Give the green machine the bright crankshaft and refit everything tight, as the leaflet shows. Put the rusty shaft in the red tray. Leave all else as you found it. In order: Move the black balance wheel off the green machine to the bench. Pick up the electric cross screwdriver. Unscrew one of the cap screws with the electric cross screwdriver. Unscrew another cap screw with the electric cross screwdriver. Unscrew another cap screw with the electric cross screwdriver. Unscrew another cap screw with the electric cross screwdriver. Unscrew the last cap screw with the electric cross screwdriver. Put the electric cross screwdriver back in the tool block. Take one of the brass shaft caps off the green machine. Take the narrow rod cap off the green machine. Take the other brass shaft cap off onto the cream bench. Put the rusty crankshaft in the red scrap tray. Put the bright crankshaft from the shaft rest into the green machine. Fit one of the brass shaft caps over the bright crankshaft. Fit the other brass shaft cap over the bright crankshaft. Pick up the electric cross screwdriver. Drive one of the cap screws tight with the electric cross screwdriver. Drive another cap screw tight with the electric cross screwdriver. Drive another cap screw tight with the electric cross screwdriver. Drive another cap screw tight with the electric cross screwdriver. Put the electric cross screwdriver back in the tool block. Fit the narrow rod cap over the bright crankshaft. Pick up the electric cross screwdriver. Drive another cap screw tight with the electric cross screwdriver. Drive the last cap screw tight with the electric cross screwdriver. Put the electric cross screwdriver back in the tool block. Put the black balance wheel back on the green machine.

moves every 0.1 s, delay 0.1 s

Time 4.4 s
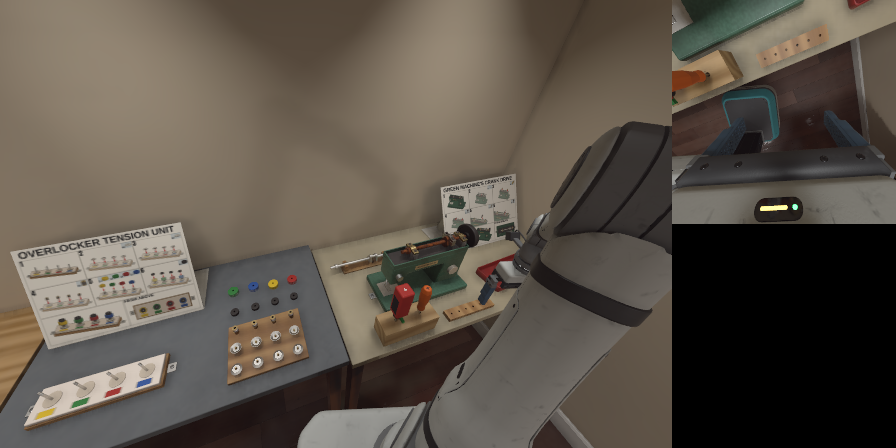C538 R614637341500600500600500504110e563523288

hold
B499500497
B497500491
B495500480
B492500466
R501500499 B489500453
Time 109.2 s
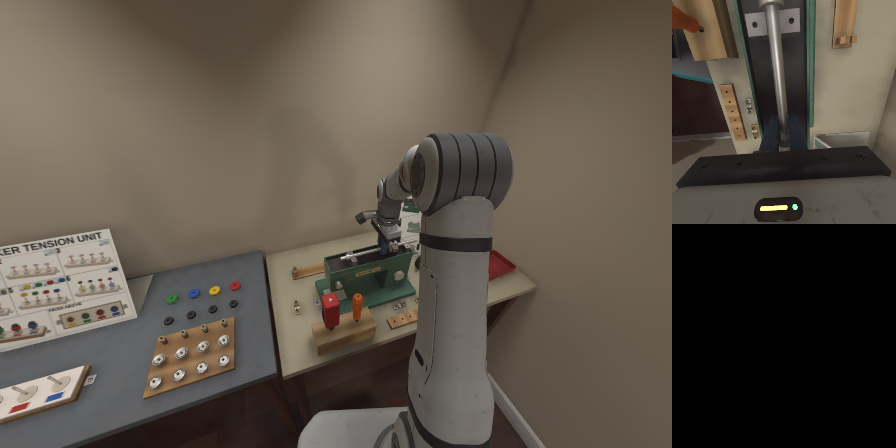C538 R542643394500600500468500595012e540532316

hold
hold
hold
hold
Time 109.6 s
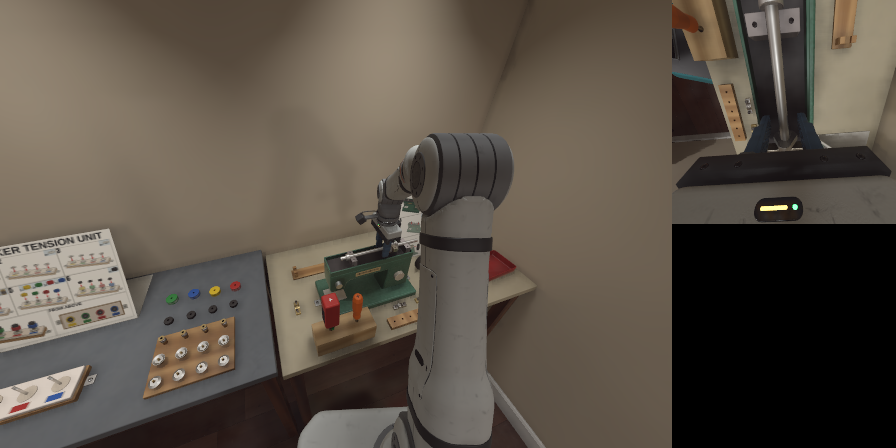C538 R542643394500600500468500595037e540532316

hold
R500493499
R500486499
R500478500
R499476500500500500530
R493476498
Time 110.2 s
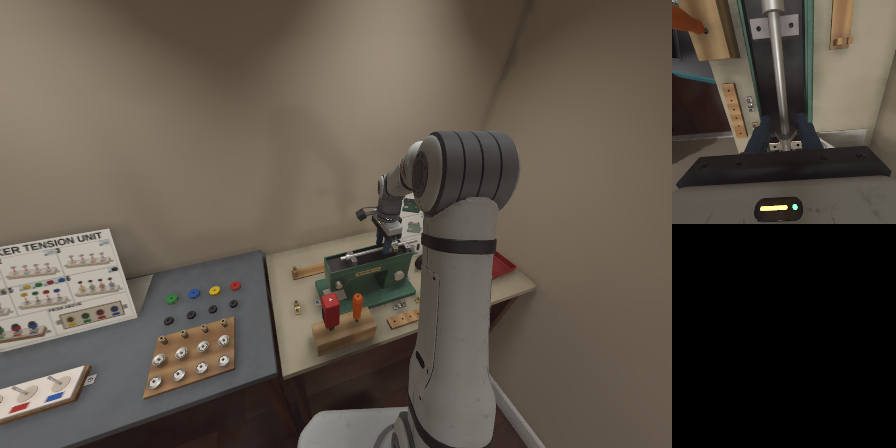C538 R542637394500600500468500595037e540530313

R483478494
R465487488
R449497483
R439504479
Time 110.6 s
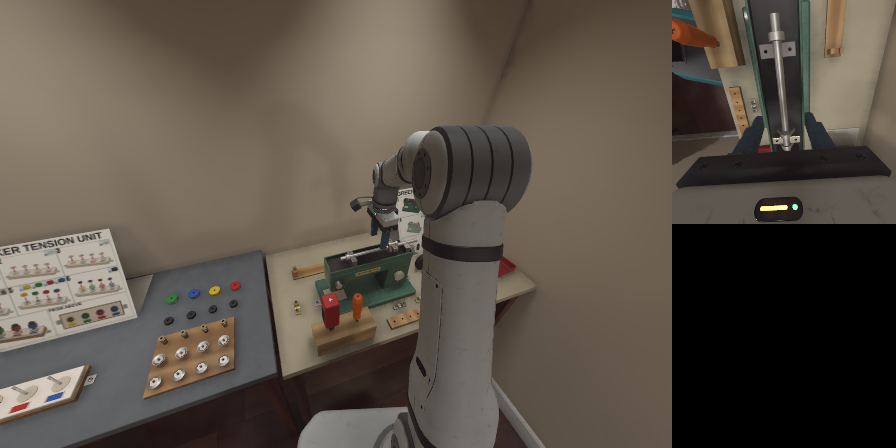C538 R532630391500600500468500595066e535527307

R436505478
R436507478
R436509479
R437515479
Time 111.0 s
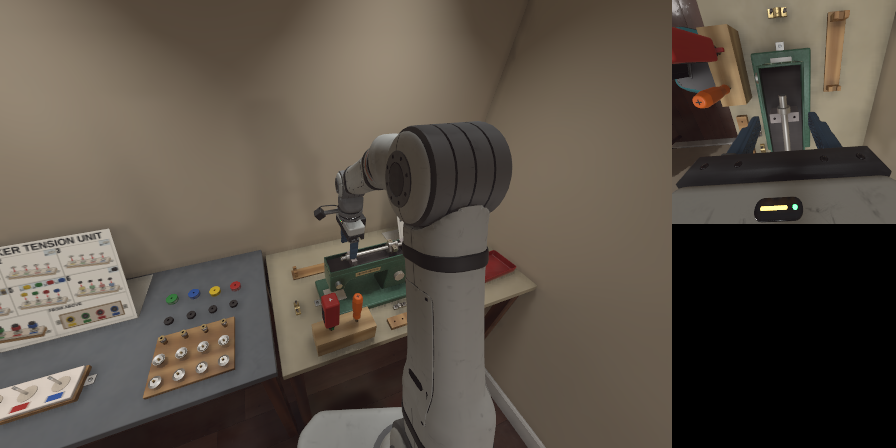C538 R510632383501600500468500595067e528526304

R440521479
R444532481
R449541483
R458550486499500501500
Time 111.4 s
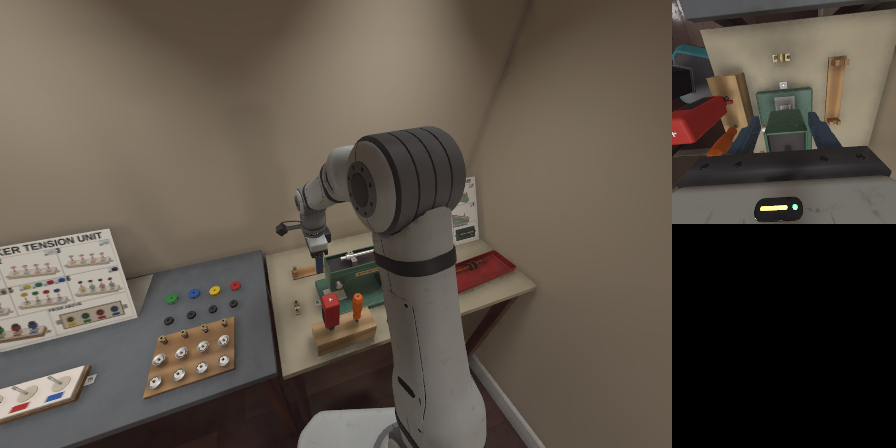C538 R483642374501600500468500595067e515530307

R466557489
R477563493
R484563495
R492554497
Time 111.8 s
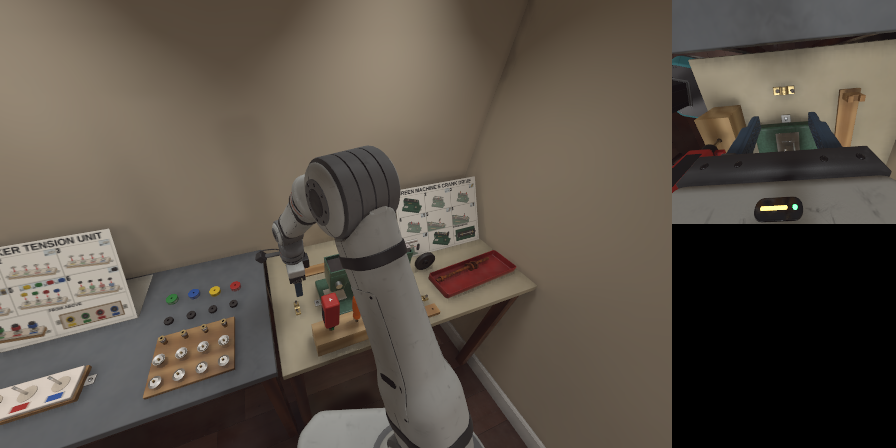C538 R470665370501600499468501595067e503541317

R497540498
R500521500
R500507500
hold
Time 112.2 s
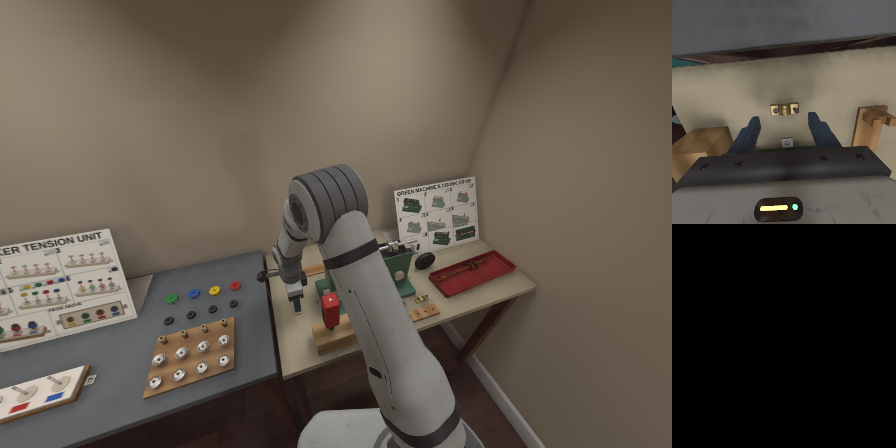C538 R469679369500600499468501595067e500546322

hold
R500511500
R500522500
R500528500
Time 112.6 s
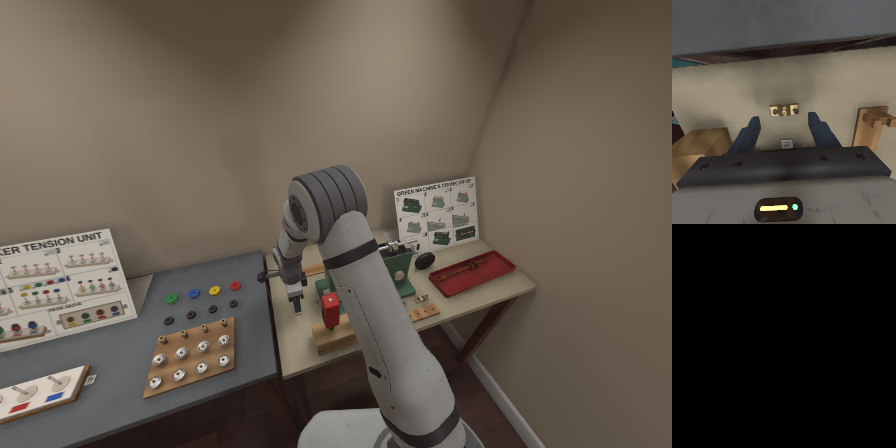C538 R468682369500600500468500595067e498549324

R500525500
R500516500
hold
R500500500
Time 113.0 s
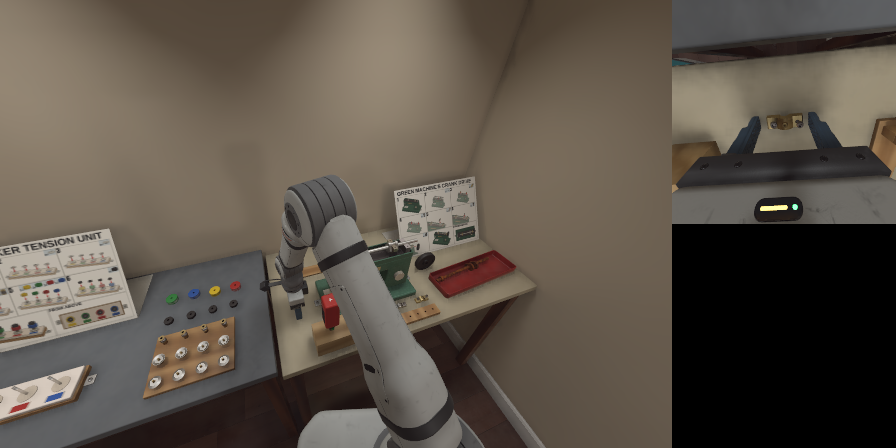C538 R469691369500600499468501595067e496553327

R501499500501500501471
R500500500
R500500500500500500500
hold
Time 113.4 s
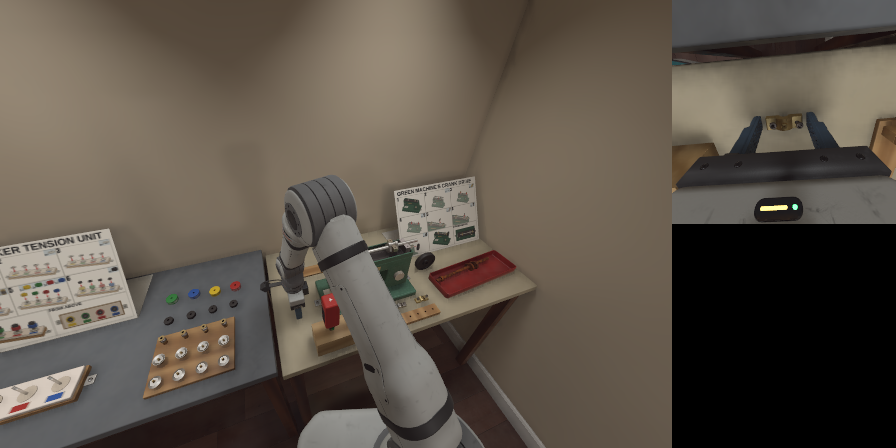C538 R469691369499600500468500595053e496553327

hold
hold
hold
hold
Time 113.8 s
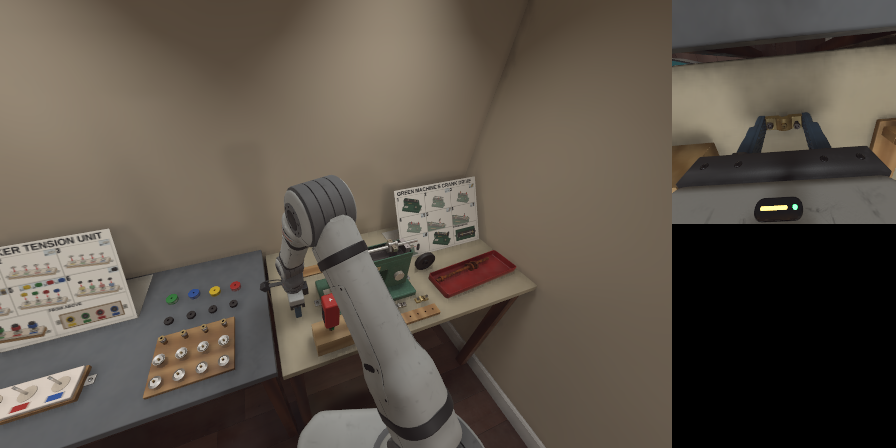C538 R469690369500600500468500595049e496553327

hold
hold
R500494500
R500486500
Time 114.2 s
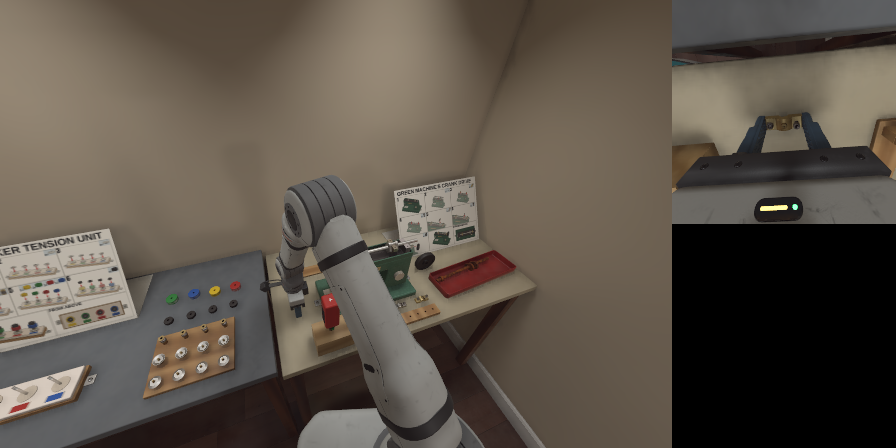C538 R469690369500600500468500595049e496553327

R500472500
R501461499
R502447500
R505438501
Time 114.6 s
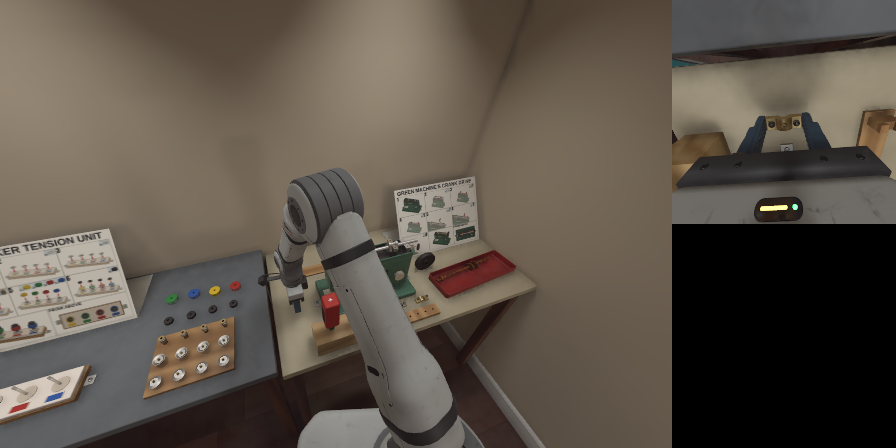C538 R469678369500600500468500595049e501544320

R511434504
R518436506
R526441508
R534446511
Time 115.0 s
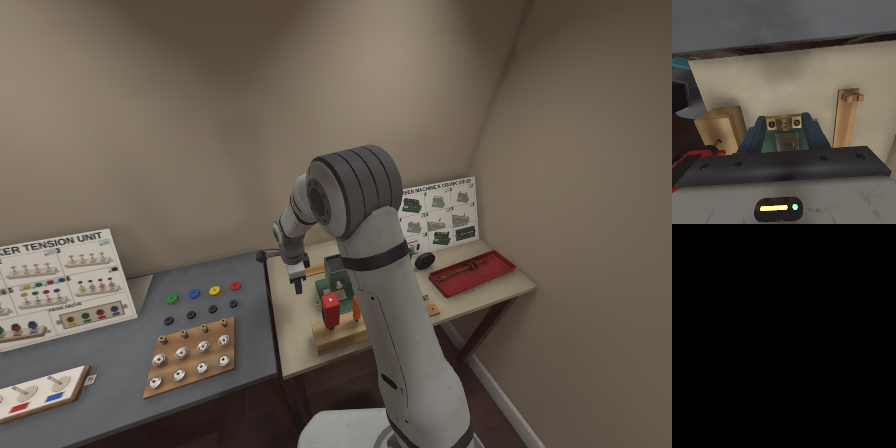C538 R474652371499600500468500595049e512532308

R543453514
R549460517
R555469519
R558477519501500499500
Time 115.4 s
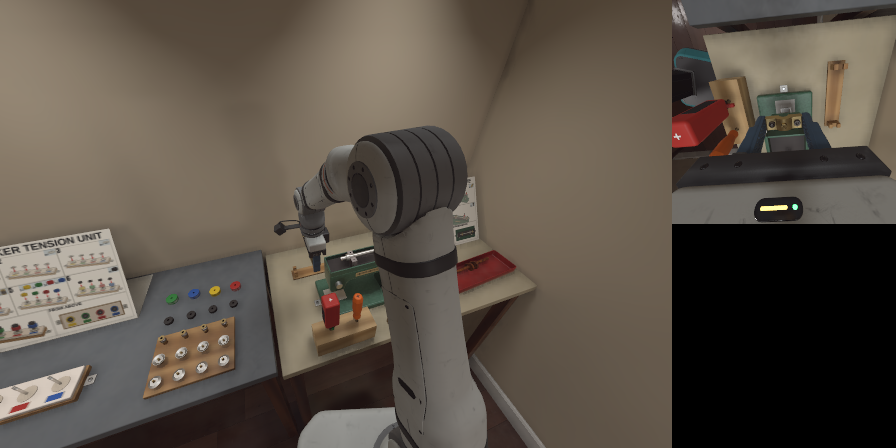C538 R489635376499600500468500595049e521527303

R556486519
R549493517
R534505512
R519515506
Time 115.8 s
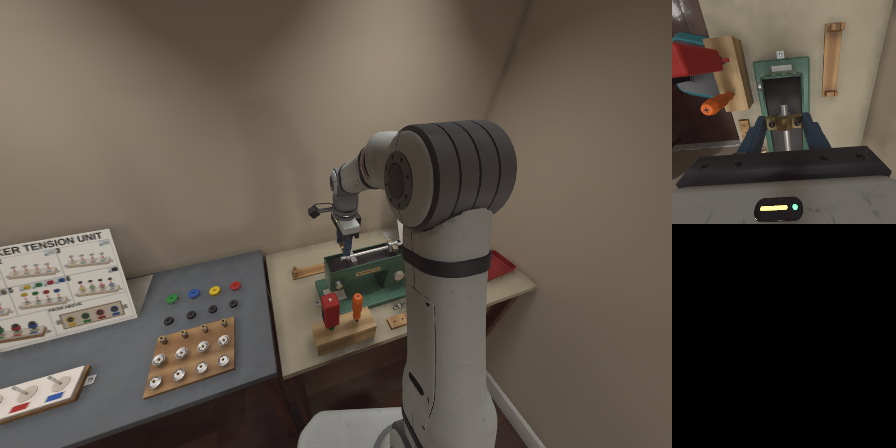C538 R513629384499600501468499595049e530526303

R507514502
R502507501
R500502500
hold
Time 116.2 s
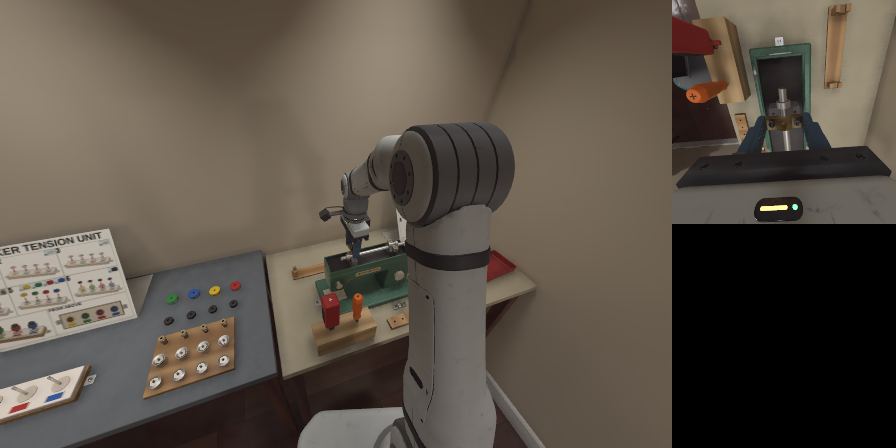C538 R516633385500600501468499595049e531527305

hold
hold
R501507500
R501513500
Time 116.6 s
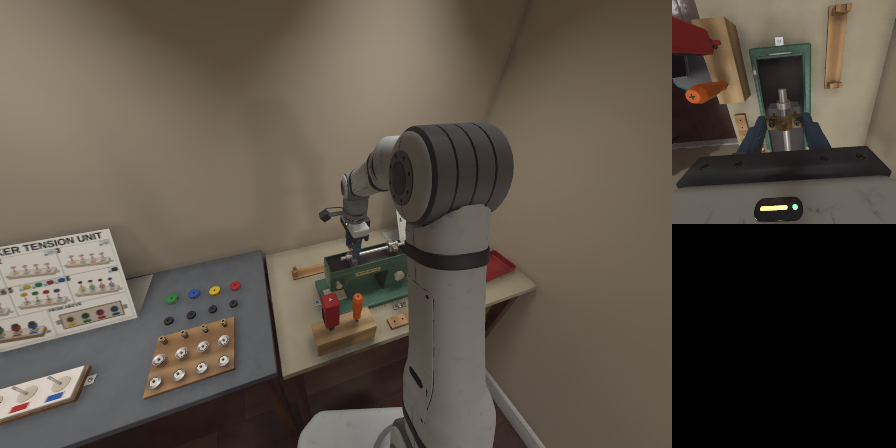C538 R516634385500600501468499595049e531527306

R501514500
R500508500
R501504499
R501503499
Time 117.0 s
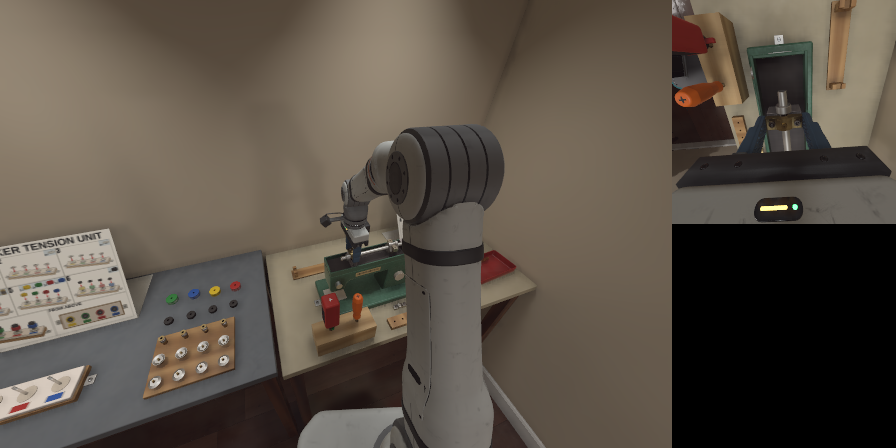C538 R516638385500600501468499595049e530528308

R499502500
R498500501
R499501500
hold
